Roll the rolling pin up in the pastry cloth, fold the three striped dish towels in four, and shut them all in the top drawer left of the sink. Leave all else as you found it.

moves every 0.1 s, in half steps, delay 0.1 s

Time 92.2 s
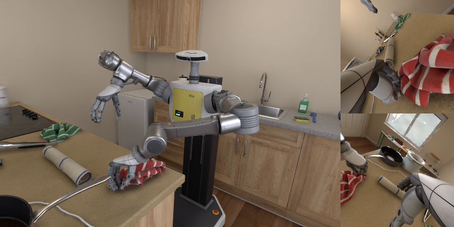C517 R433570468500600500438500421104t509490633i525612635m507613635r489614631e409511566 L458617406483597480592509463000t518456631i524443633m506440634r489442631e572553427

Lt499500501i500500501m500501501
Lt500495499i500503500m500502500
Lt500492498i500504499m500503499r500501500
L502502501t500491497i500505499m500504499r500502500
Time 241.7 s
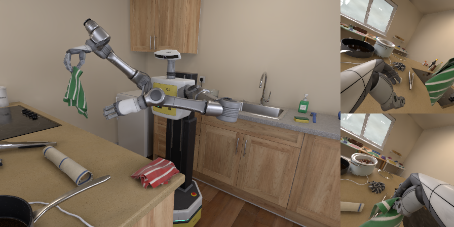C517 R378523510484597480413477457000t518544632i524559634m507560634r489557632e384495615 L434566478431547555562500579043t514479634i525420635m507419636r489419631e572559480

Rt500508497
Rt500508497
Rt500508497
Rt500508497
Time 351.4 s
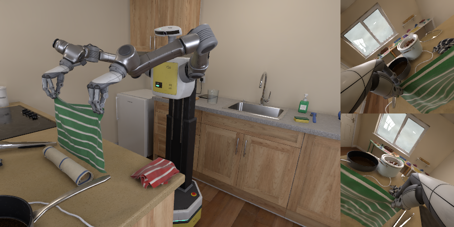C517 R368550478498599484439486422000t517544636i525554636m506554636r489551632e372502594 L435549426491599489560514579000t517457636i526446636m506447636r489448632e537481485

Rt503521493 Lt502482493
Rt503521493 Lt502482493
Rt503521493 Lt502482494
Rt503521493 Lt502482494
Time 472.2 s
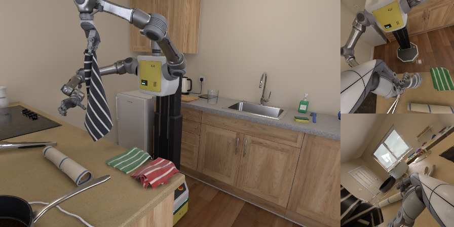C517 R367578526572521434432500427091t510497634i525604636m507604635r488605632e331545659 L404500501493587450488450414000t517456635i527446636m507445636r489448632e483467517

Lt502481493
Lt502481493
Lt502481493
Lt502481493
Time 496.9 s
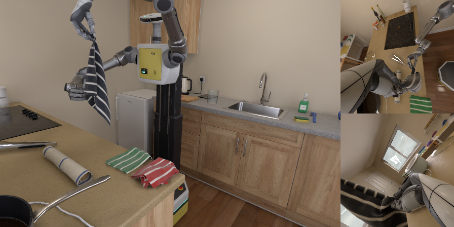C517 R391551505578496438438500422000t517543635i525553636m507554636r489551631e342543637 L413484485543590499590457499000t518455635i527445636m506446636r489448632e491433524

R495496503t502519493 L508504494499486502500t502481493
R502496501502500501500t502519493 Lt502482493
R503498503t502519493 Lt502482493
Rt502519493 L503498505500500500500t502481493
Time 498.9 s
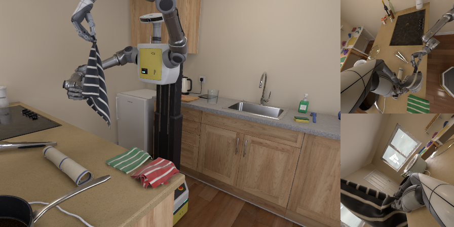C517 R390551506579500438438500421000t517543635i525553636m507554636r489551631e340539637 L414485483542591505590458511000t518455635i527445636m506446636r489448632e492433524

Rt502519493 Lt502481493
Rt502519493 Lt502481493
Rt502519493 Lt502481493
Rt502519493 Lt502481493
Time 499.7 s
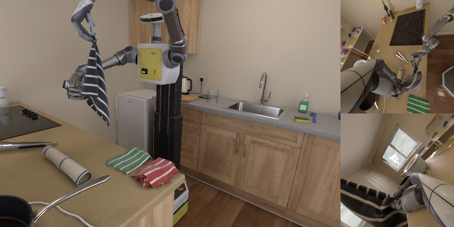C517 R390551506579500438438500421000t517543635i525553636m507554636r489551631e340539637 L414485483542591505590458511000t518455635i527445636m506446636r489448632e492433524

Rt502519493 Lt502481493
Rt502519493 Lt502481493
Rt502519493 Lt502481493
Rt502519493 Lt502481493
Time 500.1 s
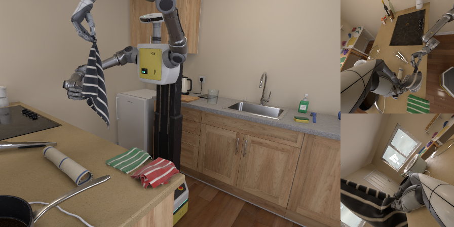C517 R390551506579500438438500421000t517543635i525553636m507554636r489551631e340539637 L414485483542591505590458511000t518455635i527445636m506446636r489448632e492433524

Rt502519493 Lt502481493
Rt502519493 Lt502481493
Rt502519493 Lt502481493
Rt502519493 Lt502481493
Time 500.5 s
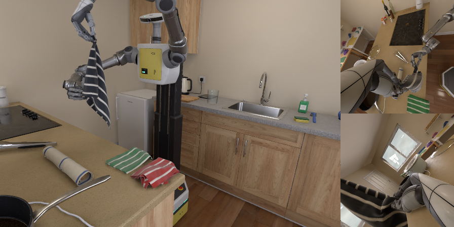C517 R390551506579500438438500421000t517543635i525553636m507554636r489551631e340539637 L414485483542591505590458511000t518455635i527445636m506446636r489448632e492433524

Rt502519493 Lt502481493
Rt502519493 Lt502481493
Rt502519493 Lt502481493
Rt502519493 Lt502481493
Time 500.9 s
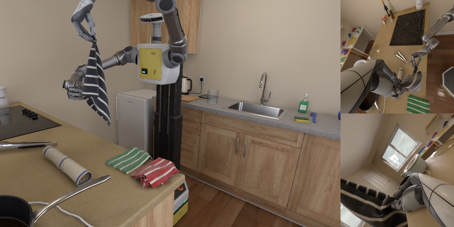C517 R390551506579500438438500421000t517543635i525553636m507554636r489551631e340539637 L414485483542591505590458511000t518455635i527445636m506446636r489448632e492433524

Rt502519493 Lt502481493
Rt502519493 Lt502481493
Rt502519493 Lt502481493
Rt502519493 Lt502481493
R500496503502500504500t502519493 L506500500500494503500t502481493e493500502
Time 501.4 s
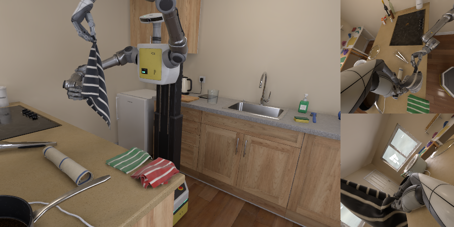C517 R390551506579500438438500421000t517543635i525553636m507554636r489551631e340539637 L414485483542591505590458511000t518455635i527445636m506446636r489448632e492433524

R496492505508500509500t502519493 L511502496498484506500t502481493
R492488506509500513500t502519493 L515506492496476507500t502481493
R489486506511500515500t502519493 L516510490495474509500t502481493
R486486504511500515500t502519493 L515512489495474509500t502481494
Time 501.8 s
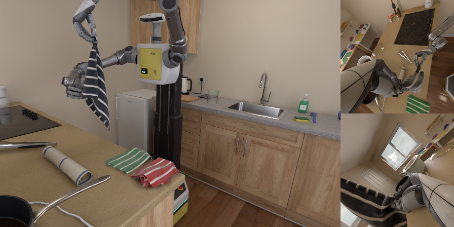C517 R388550506578509439438500421000t517543635i525554636m507554636r489551631e338534637 L416486482537592509589462523000t518455635i527445636m506446636r489448632e496431525

R483488504513500516500t502519493 L513516488496474510500t502481494e525506490
R482488503513500516500t502519493 L512520486496474510500t502481493e526510485
R482486503513500516500t502519493 L512524486495474509500t502482493
R480488504513500516500t502519493 L512524484495474509500t502482493
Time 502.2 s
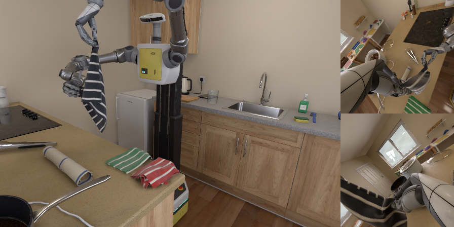C517 R384548507576523440438500421000t517543635i525554636m507554636r489551631e335521636 L417491478529595513586468541000t518454636i527444636m506446636r489448632e502430523

R480488504511498515500t502519493 L510524485494474510500t502481493
R479486503511498515500t502519494 L510526488494474510500t502481493e516510490
R478486504513500516500t502519494 L510530488496474510500t502481493e515514486
R476486503513500519500t502519493 L510532482495476509500t502481493e510514485
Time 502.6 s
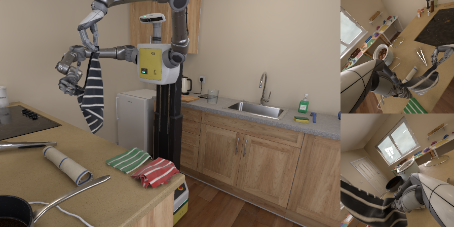C517 R378546507574536443439500421000t517543636i525554636m507554636r489551631e333503634 L419497475520597514578476558000t518455635i527445636m506446636r489448632e507430523

R476484503513500522500t502519493 L509534481492480509500t502481493e512516484
R473484503514500523500t502519493 L507540482491484511500t502481493e517524478
R470484504516500524500t502519493 L506544481490488512500t502481493e516532472
R469482502516502524500t502519493 L504550477488488511500t502481493e511536469
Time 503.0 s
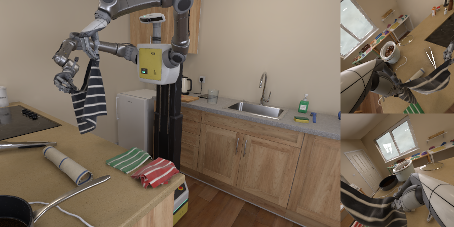C517 R372544508567552447439499421000t517544635i525554636m507554636r489551631e336482629 L419505470511599511570484569000t518455635i527445636m506446636r489448632e512433520

R467484501515502526500t502519493 L504556474489488509500t502481493e508544467
R466486500515500526500t502519493 L499560473489488509500t502481493e507552461
R466488497515500526500t502519493 L497560473488488511500t502481493e503548466
R467490492516500527500t502518493 L495558475490490512500t502481493e494540474
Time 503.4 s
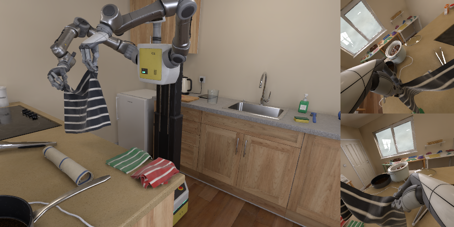C517 R363542508556568452438496421000t517544635i525554636m507554636r489551631e347460622 L419517464504600504564495576000t518455635i527445636m506446636r489448632e515441514

R470496492517502526500t502518493 L494558476492494509500t502481493e487542475
R472496492515502526500t502519494 L493556475492498506500t502481493e491556468
R472496489515502526500t502519494 L491558474492500506500t502481493e490562465
R472500489516502524500t502519494 L488556474492500506500t502481493e487554473
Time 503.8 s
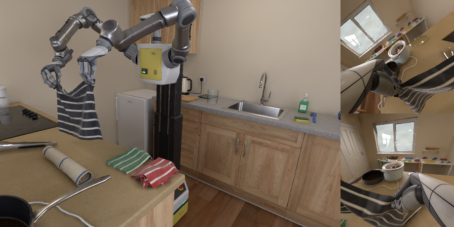C517 R355541506542581460438493422000t517544635i525554636m507554636r489551631e363446610 L417530458498600498562503579000t518455635i527445636m506446636r489448632e515450508

R475500489514502523500t502518493 L488552477493500505500t502481493e479546479
R479502490511502520500t502518493 L490546481493500505500t502481493e480542483
R491498492t502518493 L492528491t502481493e486530488
Rt502518493 Lt502481493
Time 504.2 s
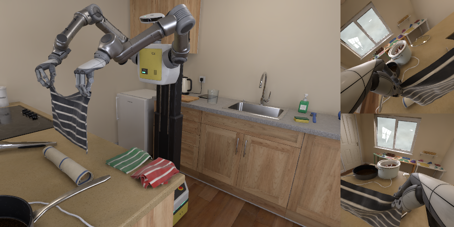C517 R349541503530590468439492421000t517544635i525554636m507554636r489551631e376442601 L414541452495600494561508578000t518455635i527445636m506446636r489448632e513459504

R503502503500500503500t502518494 Lt502481493
Rt502518494 Lt502481493
R502500504t502519494 Lt502481493
Rt502518494 Lt502481493
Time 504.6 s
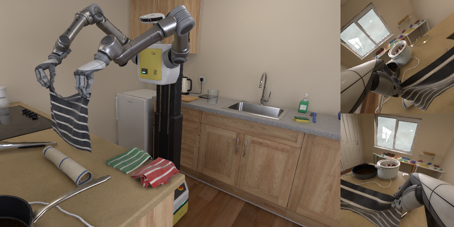C517 R349541503528590468439491421000t517544635i525554636m507554636r489551631e377442600 L414541452495600493561509578000t518455635i527445636m506446636r489448632e513461503

Rt502518493 Lt502481493
Rt502518493 Lt502481493
Rt502518493 L499496504t502481493
R498500506t502518494 L498496506t502481493
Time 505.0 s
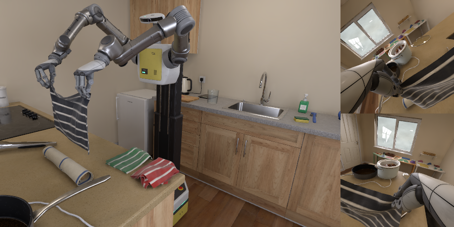C517 R349541503528590468439491421000t517544635i525554636m507554636r489551631e377442600 L414541452495600493561509578000t518455635i527445636m506446636r489448632e513461503

Rt502518494 L498496506t502481493
Rt502519494 Lt502481493
Rt502518493 Lt502481493
Rt502518493 Lt502481493
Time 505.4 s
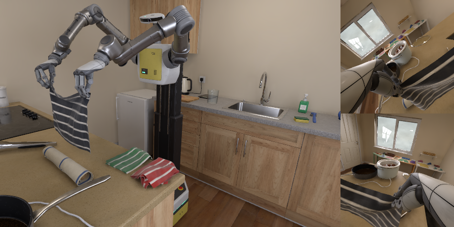C517 R349542503528590468439491421000t517544636i525554636m507554636r489551631e377443600 L414541452495600493561509578000t518455635i527445636m506446636r489448632e512461503

Rt502518493 Lt502481493
Rt502518494 Lt502481493
Rt502519494 Lt502481493
Rt502519494 Lt502481493
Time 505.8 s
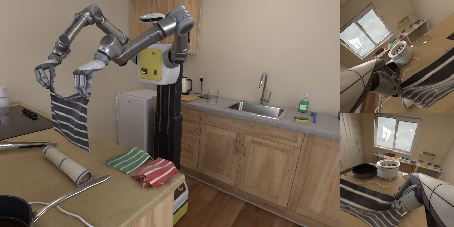C517 R349542503528590468439491421000t517544635i525554636m507554636r489551631e377443600 L414541452495600493561509578000t518455635i527445636m506446636r489448632e512461503

Rt502518493 Lt502481493
Rt502518493 Lt502481493
Rt502518493 Lt502481493
Rt502518494 Lt502481493
Rt502518494 Lt502481493
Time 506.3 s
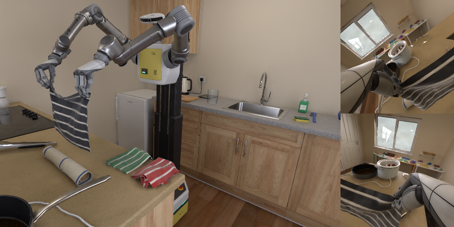C517 R349542503528590468439491421000t517544635i525554636m507554636r489551631e377443600 L414541452495600493561509578000t518455635i527445636m506446636r489448632e512461503

Rt502518494 Lt502481493
Rt502518493 Lt502481493
Rt502518493 Lt502481493
Rt502518493 Lt502481493
Rt502519494 Lt502481493
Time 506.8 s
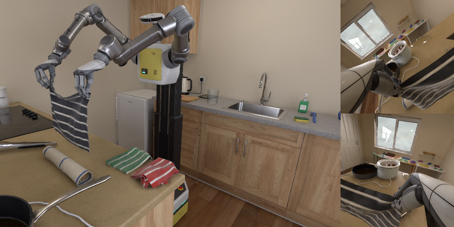C517 R349542503528590468439491421000t517544635i525554636m507554636r489551631e377443600 L414541452495600493561509578000t518455635i527445636m506446636r489448632e512461503

Rt502519494 Lt502481493
Rt502519494 Lt502481493
Rt502518493 Lt502481493
R499500507497500503500t502518493 L499500504499500502500t502481493
R495504512491500508500t502518493 L498504506499500504500t502481493
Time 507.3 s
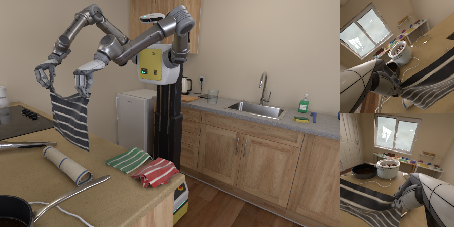C517 R349542503528590468439491421000t517544636i525554636m507554636r489551631e377443600 L414541452495600493561509578000t518455635i527445636m506446636r489448632e512461503

R492508512488500511500t502518493 L498508509499500504500t502481493
R491510513487500512500t502518494e463520515 L496508510499500504500t502481493
R492510512485500511500t502519494 L495508509499500504500t502481493
R495510512485500511500t502519494 L496510507499500504500t502481493
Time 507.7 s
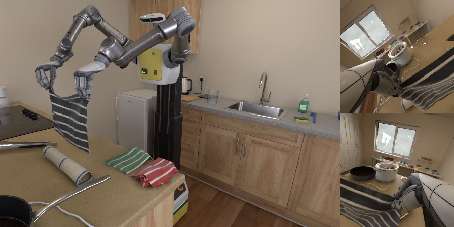C517 R347543504522590461440481422000t517543635i525554636m507554636r489551631e371444604 L413543453492599493561511578000t518455635i527445636m506446636r489448632e513463502

R495508512488502511500t502518493 L498510506499500504500t502481493
R494508510491502511500t502518493 L498508506498500506500t502481493
R495508509498502511500t502518493e483520501 L499508507t502481493
R495510509506504511500t502519494e510506482 L499510507497502503500t502481493
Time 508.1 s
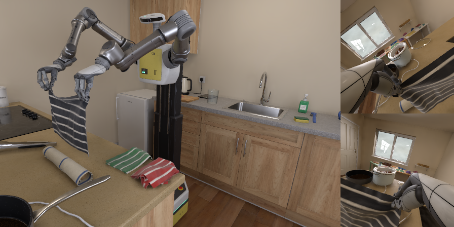C517 R346545506514588454441470425000t517544635i525554636m507554636r489551631e364448609 L412545454488599492561514578000t518455635i527445636m506446636r489448632e515466501

R496510507511504509500t502519494e534496466 L496510507498502506500t502481493
R498508506513504509500t502519494e545492460 L498510506498500506500t502481493
R499504504510504506500t502518493e535496469 L499506504t502481493
Rt502518493 Lt502481493
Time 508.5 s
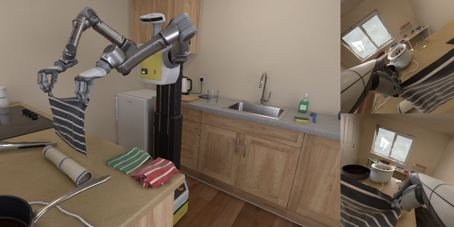C517 R344548507506591459441470425000t517544636i525554636m507554636r489551631e368446605 L411548454485598490561517578000t518455635i527445636m506446636r489448632e516469500

R498500506t502518493 Lt502481493
Rt502518493 Lt502481493
Rt502519493 Lt502481493
Rt502519494 Lt502481493
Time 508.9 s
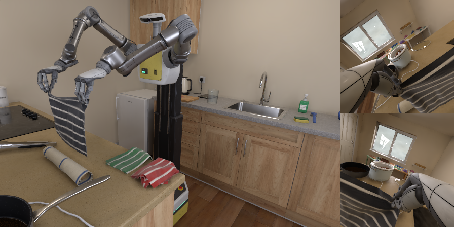C517 R344548507505592461441471425000t517544635i525554636m507554636r489551631e370446603 L411548454485598490561517578000t518455635i527445636m506446636r489448632e516470499

Rt502519494 L503498503t502481493
Rt502519494 L504498501t502481493
Rt502518493 Lt502481493
Rt502518493 Lt502481493
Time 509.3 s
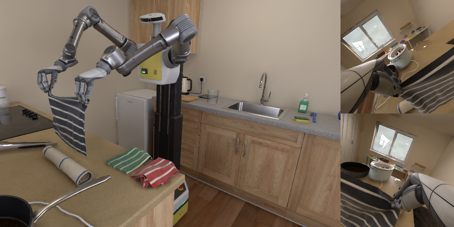C517 R344548507505592461441471425000t517544636i525554636m507554636r489551631e370446603 L411548454485598490561517578000t518455635i527445636m506446636r489448632e516470499

Rt502518493 L499498504t502481493
Rt502518493 Lt502481493
Rt502519493 Lt502481493
Rt502519494 Lt502481493
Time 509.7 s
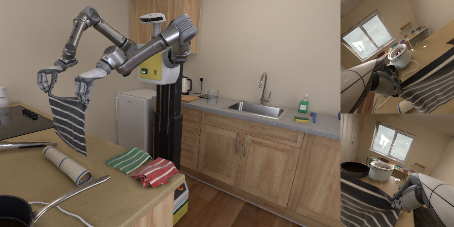C517 R344548507505592461441471425000t517544635i525554636m507554636r489551631e370446603 L411548454485598490561517578000t518455635i527445636m506446636r489448632e516470499

Rt502519494 Lt502481493
Rt502519494 Lt502481493
Rt502518493 Lt502481493
Rt502518493 Lt502481493
Rt502518493 Lt502481493
Rt502518493 Lt502481493
Rt502519493 Lt502481493
Rt502519494 Lt502481493
Rt502519494 Lt502481493
Rt502519493 Lt502481493
Rt502518493 Lt502481493
Rt502518493 Lt502481493
Rt502518493 Lt502481493
Rt502519493 L502500504t502481493
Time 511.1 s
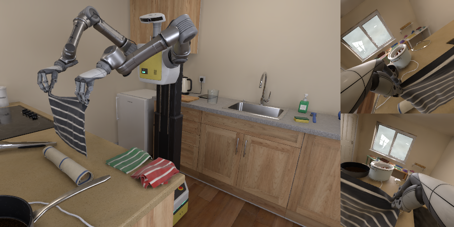C517 R344548507505592461441471425000t517544635i525554636m507554636r489551631e370446603 L411548454485598490561517578000t518455635i527445636m506446636r489448632e516470499

R507520514t502519494 L508518512501500498500t502481493
R515544526504500498500t502519494e465536507 L516542524505500497500t502481493
R524548542507500495500t502519494e455534519 L528546540505500497500t502481493
R535534554508500491500t502518493e457520532 L538536554t502481493
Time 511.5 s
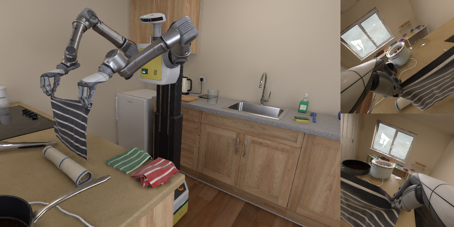C517 R346555510505593463440473424000t517544636i525554636m507554636r489551631e366449604 L414554457487599492561514578000t518455635i527445636m506446636r489448632e517472499

R543530558508498488500t502518493e460518531 L541530559t502481493
R541536557509498489500t502518493e462526525 L541536557501500498500t502481493
R535544549511498491500t502518493e460540519 L536544550t502481493
R530554545511500491500t502518493e459548517 L533554544503500497500t502481493
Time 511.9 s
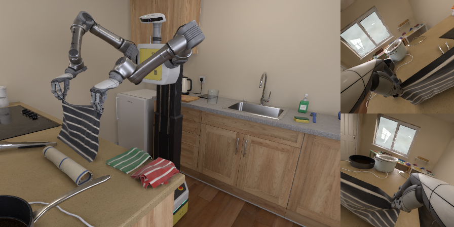C517 R355562522512594469439482423000t517544635i525554636m507554636r489551631e357453612 L422562469487599492561514578000t518455635i527445636m506446636r489448632e525476498

R530558542509500492500t502519494e456556520 L530558542505500497500t502481493
R529556543507500495500t502519494e462558517 L530558542505500497500t502481493
R530556545505500494500t502519494 L532554543505500497500t502481493
R532554543505498494500t502518493 L532554543505502497500t502481493
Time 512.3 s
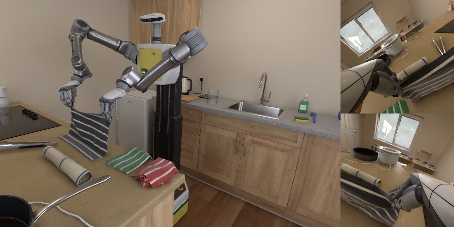C517 R361575530516595475438490422000t517544636i525554636m507554636r489551631e348463617 L429575477489599495561510579000t518455635i527445636m506446636r489448632e529483497

R533554542505498494500t502518493 L533554542507500495500t502481493e501528496
R532554543505500494500t502518493 L533554542508500494500t502481493e497526497
R536558550509500492500t502518493 L535556549509500492500t502481493e500526497
R539560555512500492500t502518493 L539558555511500491500t502481493e500524497
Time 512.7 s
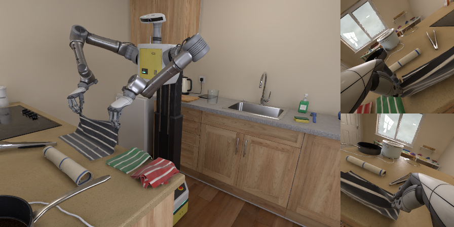C517 R369587539521596479438496421000t517544635i525554636m507554636r489551631e344473618 L436587486493600500562504579000t518455635i527445636m506446636r489448632e531489496

R541554554513500491500t502518494 L539554555513500491500t502481493
R536546550515500489500t502519494 L535546549515500489500t502481493
R516516524516500487500t502519494e512494484 L517516523517500486500t502481493
R493486496519500487500t502518493e525458477 L495484493519502484500t502481493
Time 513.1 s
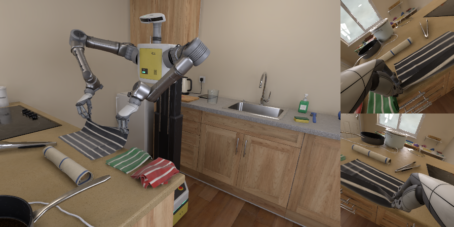C517 R377598550528595489439509422000t517544635i525554636m507554636r489551631e343480617 L444598497501599510561491579000t518454635i527445636m506446636r489448632e531494496

R480476477516500487500t502518493e533452468 L480474477516502487500t502481493
R478482473512500489500t502518493e537460463 L477482475511500491500t502482493
R478488473509500492500t502518493e541470456 L477488472508500494500t502482493
R481490476509498492500t502518493e541476456 L478490473508500494500t502482493
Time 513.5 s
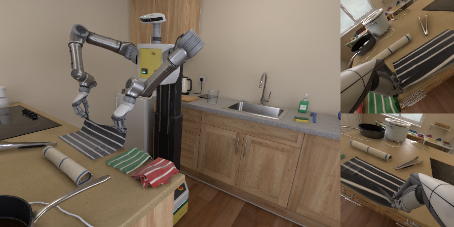C517 R373595546536593499440522423000t517544635i525554636m507554636r489551631e348472612 L441594492509597521561478577000t518454635i527445636m506446636r489448632e524486496

R483488477t502518494e533482465 L481490479505500494500t502481493
R487492484t502518494e519492482 L492494491t502481493
Rt502519494e500506497 Lt502481494
Rt502518493e492512503 Lt502481494
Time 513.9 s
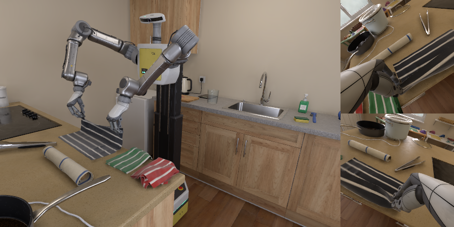C517 R370593541538592503441526424000t517544635i525554636m507554636r489551631e355467605 L438593489512596524560473575000t518455635i527445636m506446636r489448632e518481497

Rt502518493e490512505 Lt502482493
R503500505500502500500t502518493e490514505 Lt502482493
Rt502518493e490512505 Lt502482493
Rt502518494e492512503 L499498502t502482493
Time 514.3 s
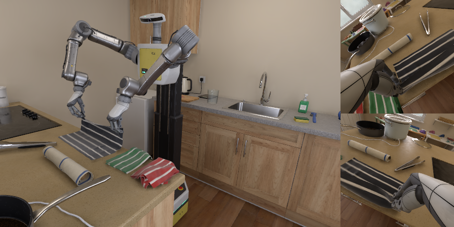C517 R370593541538592502440526424000t517544635i525554636m507554636r489551631e355467605 L438593489512596524560474576000t518454635i527445636m506446636r489448632e518482497

Rt502518494e493508505 Lt502482493
Rt502519494e493508505 Lt502482493
Rt502518493e490512505 L500498503t502481493
Rt502518493e490512505 Lt502481493
